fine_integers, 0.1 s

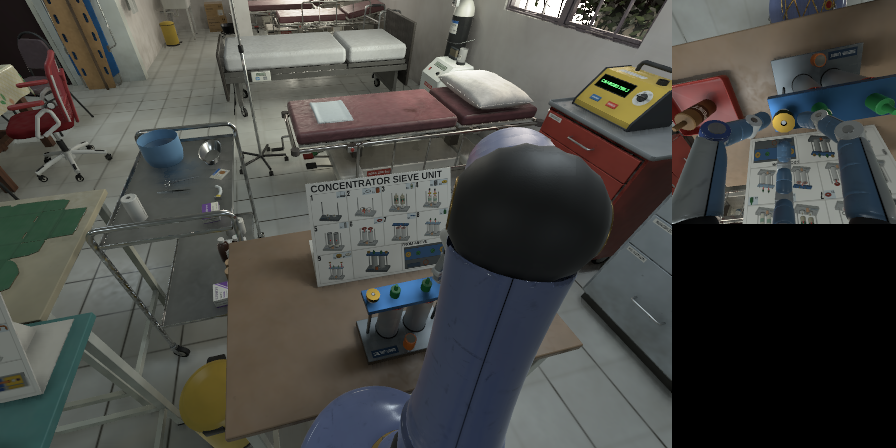R 374 -207 215, 0 0 -100, 64 77 0, 36, tips 0 -26 147, 23 13 146, -22 13 146. Base. Camera 21 132 760, 71 -16 -69, -23 -97 0
37403,-20739,21472,-10746,-29489,-27,3622,0,-2607,14652,2266,1311,14650,-2249,1321,14641,0,0,0

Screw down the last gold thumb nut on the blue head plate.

37405,-20712,20272,-2561,-31272,-12,3629,0,-2555,14607,2230,1276,14635,-2173,1342,14634,-9,12,2
